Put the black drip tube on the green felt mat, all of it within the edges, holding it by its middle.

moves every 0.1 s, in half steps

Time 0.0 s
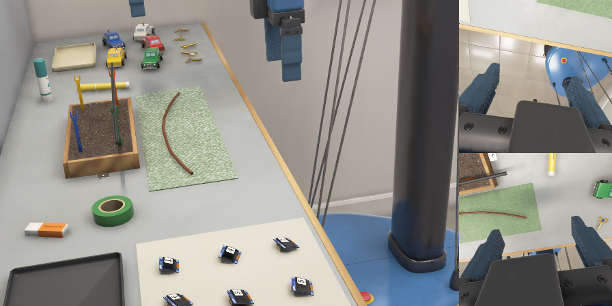C526 R446582600500600500482500598094e512539642 L517586500500600500482500598094e568552557

L500500500500500500460
L492500504500510500460
L478500510500526500460
L463500519500534500460
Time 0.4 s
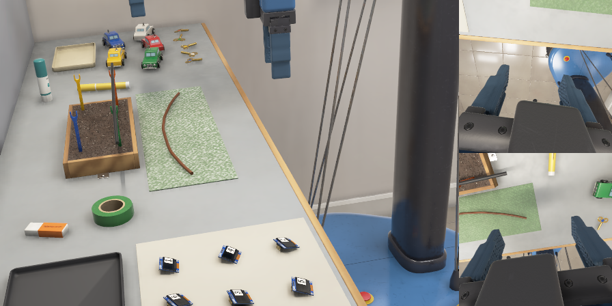C526 R446582600500600500482500598094e512539642 L514586502500600500495500600062e567552557

L450502526500536500470
L437504531500536500500
L426502535502536501500
L421502538502536501500
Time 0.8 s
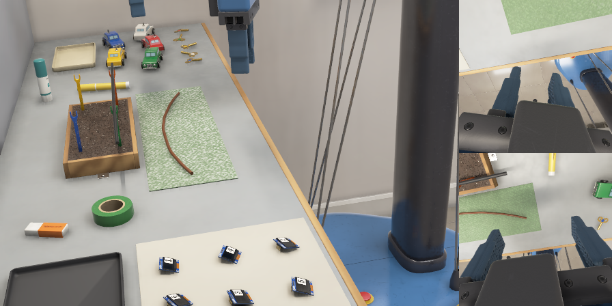C526 R446582600500600500482500598094e512539642 L501587508500600500519500598040e562551554

L421502538500536500500
L421502538500538500500
L421502538502538501500
L423502539502536501500
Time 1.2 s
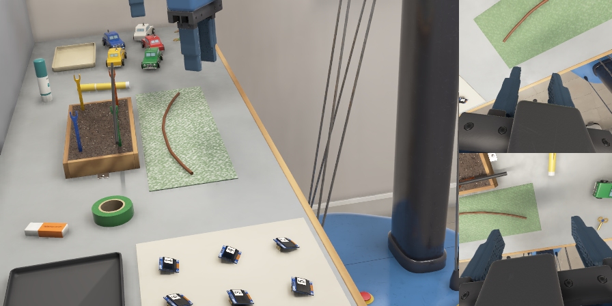C526 R446582600500600500482500598094e512539642 L481588518501600500550500587040e552549551

L423502539500536503500
L421502538500536503500
L421504538500536500500
L421506538500536500500
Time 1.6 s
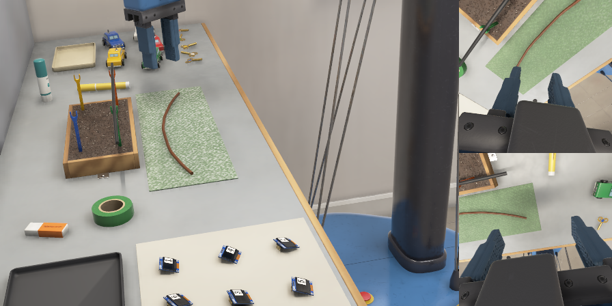C526 R446582600500600500482500598094e512539642 L464589527501600500572500569040e540546550

L422508537502536501500
L425510536502536501500
L430514533500536503500
L442516529499536502500
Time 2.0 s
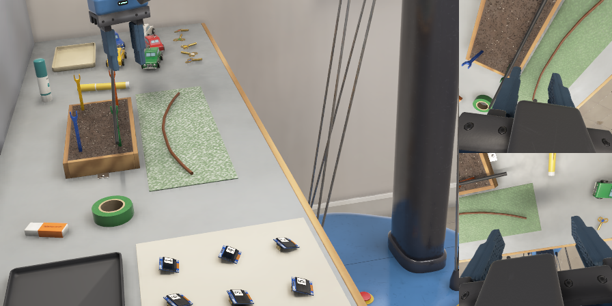C526 R446582600500600500482500598094e512539642 L447592535500600500589500546040e527540551

L451518524499536502500
L462518518502536501500
L473518514502536501500
L484512507500526503500
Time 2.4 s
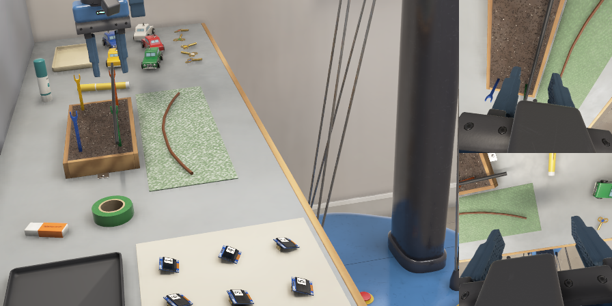C526 R446582600500600500482500598094e512539642 L440596538500600500598500521040e519534552

L495504503499512502500
L502500501500502500500
R502498501
hold
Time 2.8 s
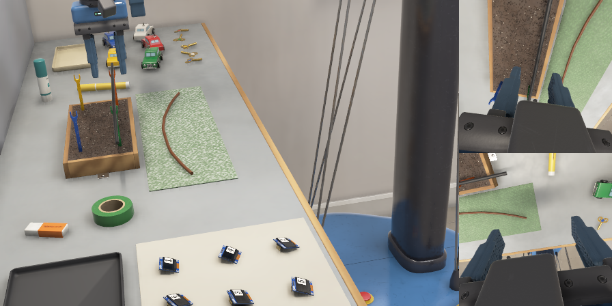C526 R446582600500600500482500598094e512539642 L439596539500600500598500518040e518534552

hold
L501524498
L503546500
L503546500
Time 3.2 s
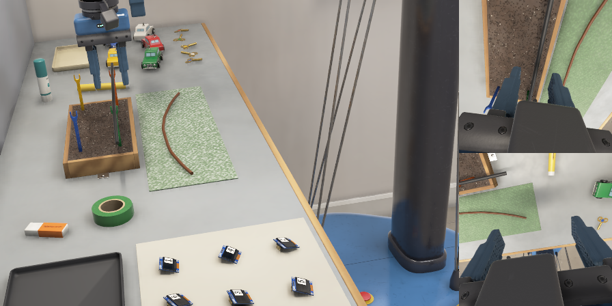C526 R446582600500600500482500598094e512539642 L440603539500600500598500518040e518534552

L500534500
L500516500
L500504500
hold
L500498500500500500460
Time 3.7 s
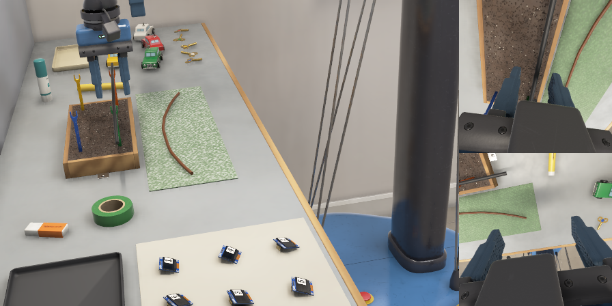C526 R446582600500600500482500598094e512539642 L440606539500600500598500518040e517533552

hold
hold
hold
hold
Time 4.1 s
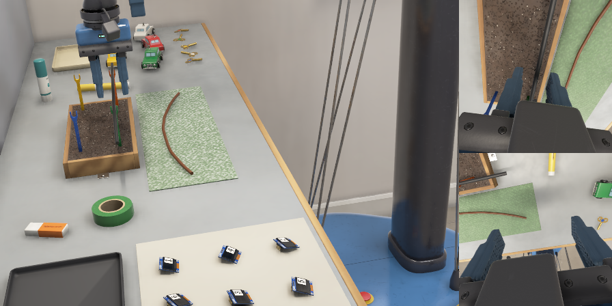C526 R446582600500600500482500598094e512539642 L440606538500600500598500518027e517533552

hold
hold
hold
hold
hold
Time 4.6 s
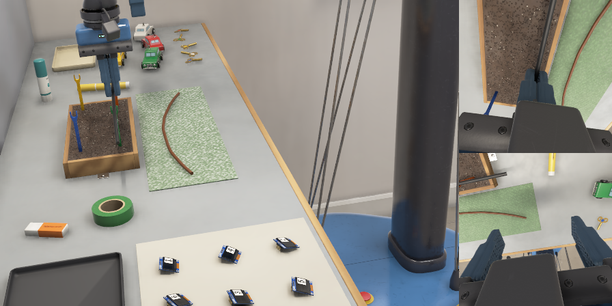C526 R446582600500600500482500598094e512539642 L440606538500600500598500518005e517533552

L502484501
L502466501
L504450501
L509444502
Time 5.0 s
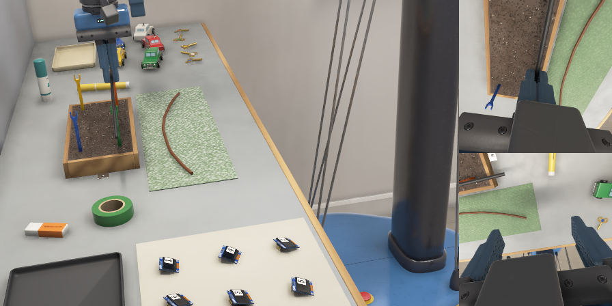C526 R446582600500600500482500598094e512539642 L440598539500600500598500518005e519535552

L519454503
L527472505
L520488504
hold
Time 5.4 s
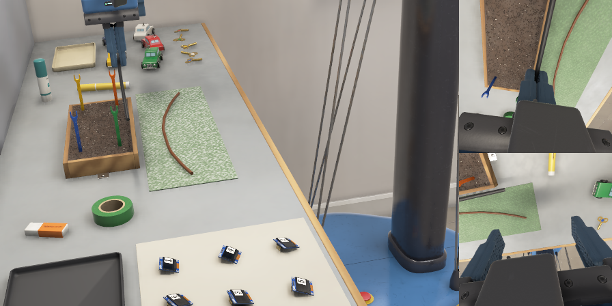C526 R446582600500600500482500598094e512539642 L444592539500600500598500518005e523538553

hold
hold
hold
hold
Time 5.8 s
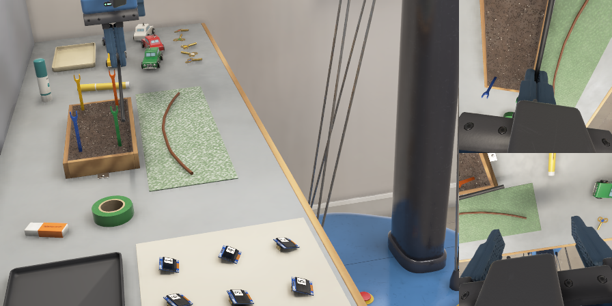C526 R446582600500600500482500598094e512539642 L444592539500600500598500518005e523537553

hold
hold
hold
L530504507
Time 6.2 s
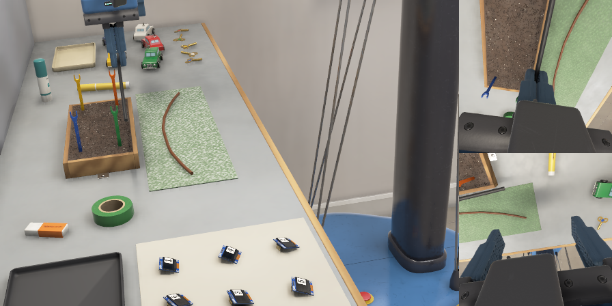C526 R446582600500600500482500598094e512539642 L445592540500600500598500518005e523537553

L562510516
L584522521
L593536523
L589554522
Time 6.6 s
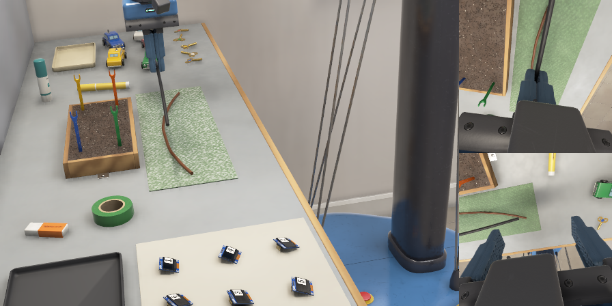C526 R446582600500600500482500598094e512539642 L461597543500600500598500518005e540546556

L577566520
L560574516
L543578510
L530572507
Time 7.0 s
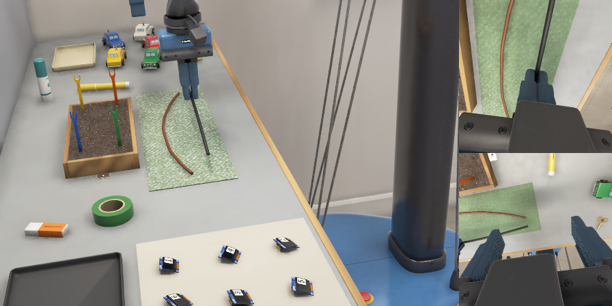C526 R446582600500600500482500598094e512539642 L475613547500600500598500518005e554550558

L520564504
L512554502
L506544502
L503532503
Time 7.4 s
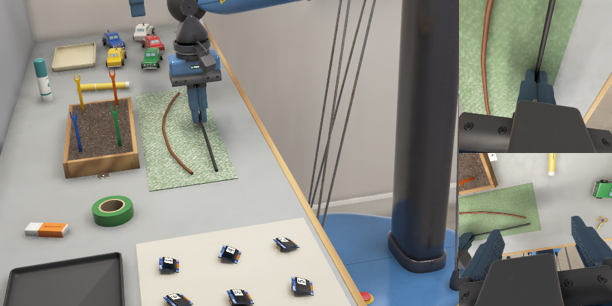C526 R446582600500600500482500598094e512539642 L478627548500600500598500518005e555550558

L502522501
L500512500
hold
hold
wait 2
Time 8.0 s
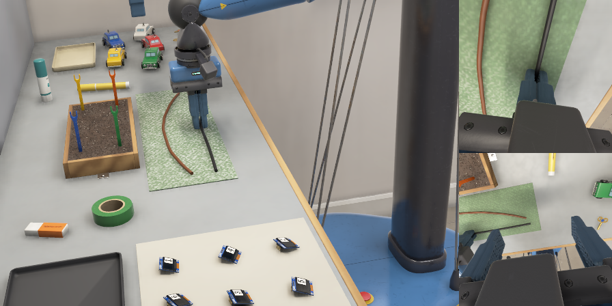C526 R446582600500600500482500598094e512539642 L478629548500600500598500518005e555550558

L501500498500500500535
hold
hold
hold
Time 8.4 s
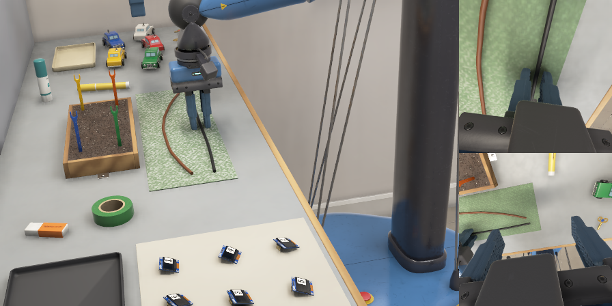C526 R446582600500600500482500598094e512539642 L478629548500600500598500518023e555550558

hold
hold
hold
hold
L500482500
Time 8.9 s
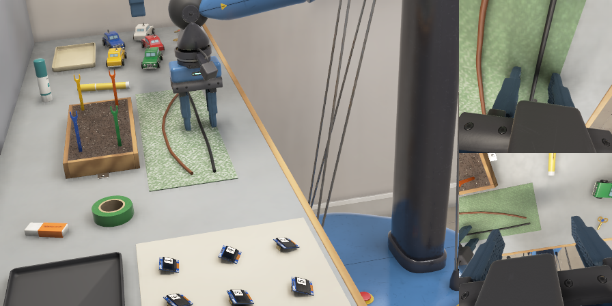C526 R446582600500600500482500598094e512539642 L478629548500600500598500518040e555550558

L500456500
L499430502
L502412501
L502414501
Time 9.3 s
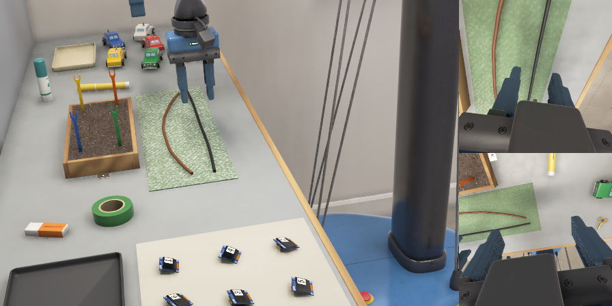C526 R446582600500600500482500598094e512539642 L478612548500600500598500518040e557551559

L502430501
L500454500
L500480500
hold
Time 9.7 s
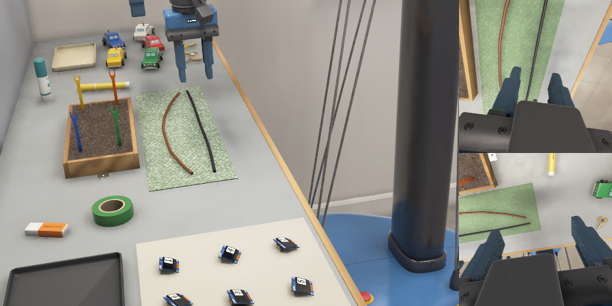C526 R446582600500600500482500598094e512539642 L478604548500600500598500518040e557551559

hold
hold
hold
hold
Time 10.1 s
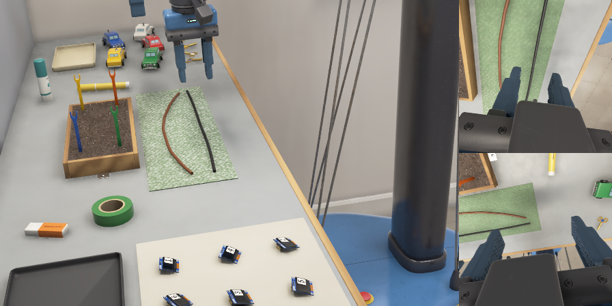C526 R446582600500600500482500598094e512539642 L478604548500600500598500518040e557551559

hold
hold
hold
hold
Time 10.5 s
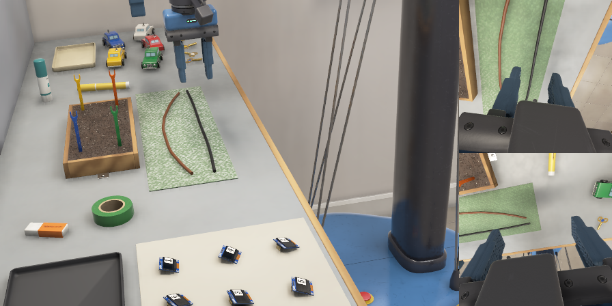C526 R446582600500600500482500598094e512539642 L478604548500600500598500518040e557551559

done
